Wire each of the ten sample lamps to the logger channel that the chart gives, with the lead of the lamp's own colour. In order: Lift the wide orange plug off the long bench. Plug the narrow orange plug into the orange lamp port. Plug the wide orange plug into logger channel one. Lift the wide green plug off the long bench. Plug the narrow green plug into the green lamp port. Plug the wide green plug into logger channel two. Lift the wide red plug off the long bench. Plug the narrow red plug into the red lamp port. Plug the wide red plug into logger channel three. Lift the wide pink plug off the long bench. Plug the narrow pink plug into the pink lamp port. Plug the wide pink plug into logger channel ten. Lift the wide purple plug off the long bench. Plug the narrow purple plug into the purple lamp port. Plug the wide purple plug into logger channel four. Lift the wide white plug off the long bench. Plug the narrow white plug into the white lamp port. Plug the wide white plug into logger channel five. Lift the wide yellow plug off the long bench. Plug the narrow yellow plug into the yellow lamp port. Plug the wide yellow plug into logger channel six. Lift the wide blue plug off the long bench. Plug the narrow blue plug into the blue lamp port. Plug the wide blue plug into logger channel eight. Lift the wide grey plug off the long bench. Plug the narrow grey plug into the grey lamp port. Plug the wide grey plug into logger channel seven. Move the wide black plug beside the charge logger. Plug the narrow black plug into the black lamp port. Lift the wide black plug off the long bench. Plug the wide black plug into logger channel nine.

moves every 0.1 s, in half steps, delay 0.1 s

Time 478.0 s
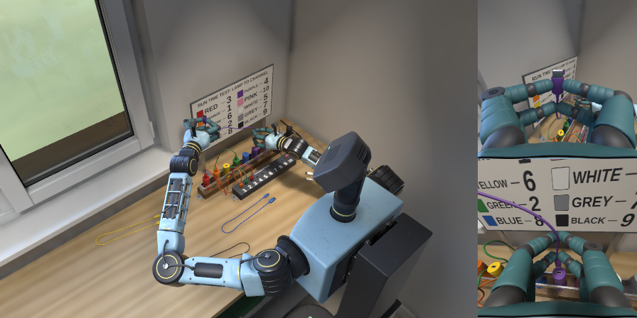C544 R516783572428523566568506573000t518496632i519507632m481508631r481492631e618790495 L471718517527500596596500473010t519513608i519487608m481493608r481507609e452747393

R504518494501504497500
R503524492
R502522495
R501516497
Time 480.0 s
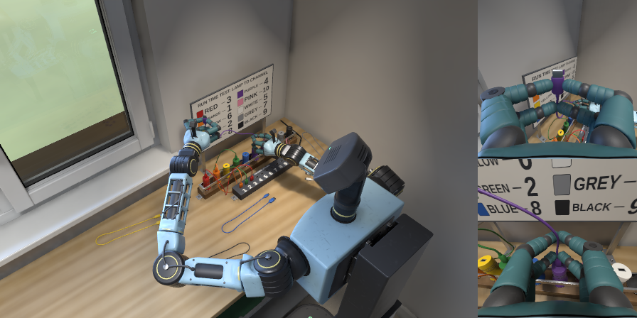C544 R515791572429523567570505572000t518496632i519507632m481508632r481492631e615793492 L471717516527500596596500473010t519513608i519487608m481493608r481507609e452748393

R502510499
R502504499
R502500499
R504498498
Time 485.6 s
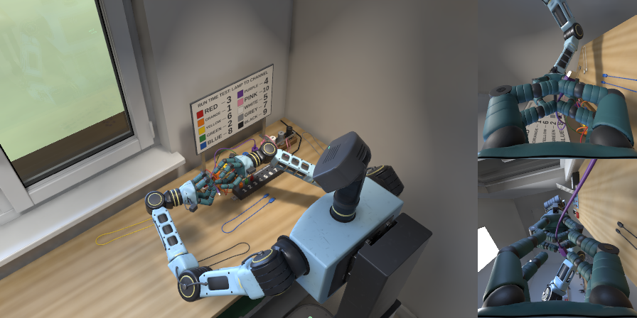C544 R481763492421497438508599485031t518476631i519524631m481524631r481477631e593785499 L478762483593503538504598482000t519507606i519495605m481494610r481505610e466776397

hold
Lt500497498r500487490
Lm500513490r500487490
hold
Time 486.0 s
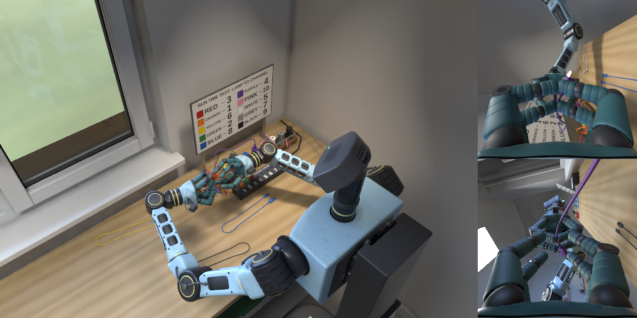C544 R481763492421497438508599485031t518476631i519524631m481524631r481477631e593785499 L478762483593503538504598482000t519507607i519495605m481494611r481506611e466776397

hold
hold
hold
hold
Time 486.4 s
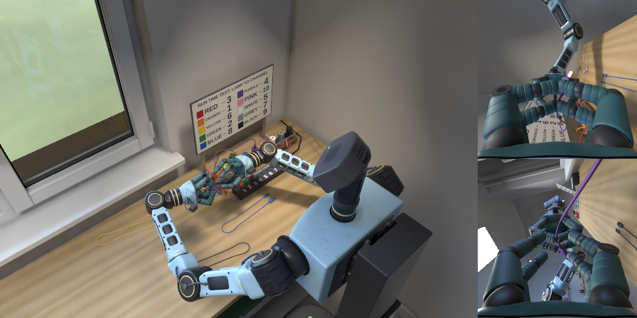C544 R481763492421497438508599485031t518476631i519524631m481523631r481477631e593785499 L478762483593503538504598482000t519507607i519495605m481494611r481506611e466776397

hold
hold
hold
hold
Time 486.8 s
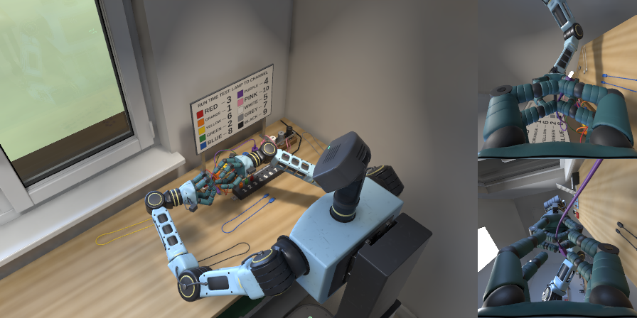C544 R481763492421497438508599485031t518476631i519524631m481523631r481477631e593785499 L478762483593503538504598482000t519507607i519495605m481494611r481506611e466776397

hold
hold
hold
hold
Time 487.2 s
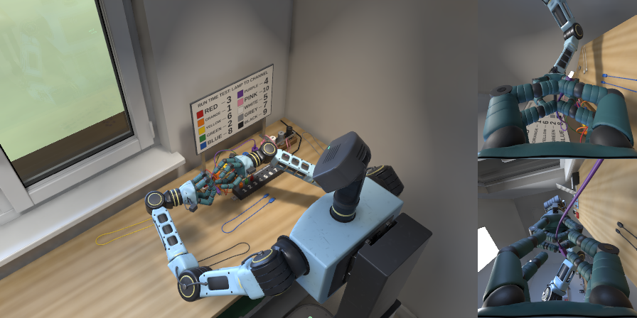C544 R481763492421497438508599485031t518476631i519524631m481524631r481477631e593785499 L478762483593503538504598482000t519507607i519495605m481494611r481506611e466776397

hold
hold
hold
hold
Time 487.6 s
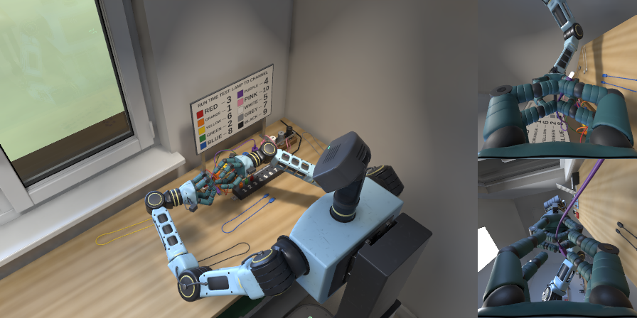C544 R481763492421497438508599485031t518476631i519524631m481524631r481477631e593785499 L478762483593503538504598482000t519507607i519495605m481494611r481506611e466776397

hold
hold
hold
hold
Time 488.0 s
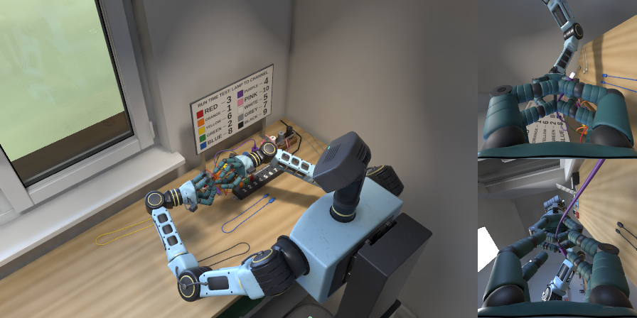C544 R481763492421497438508599485031t518476631i519524631m481523631r481477631e593785499 L478762483593503538504598482000t519507607i519495605m481494611r481506611e466776397

hold
hold
hold
hold
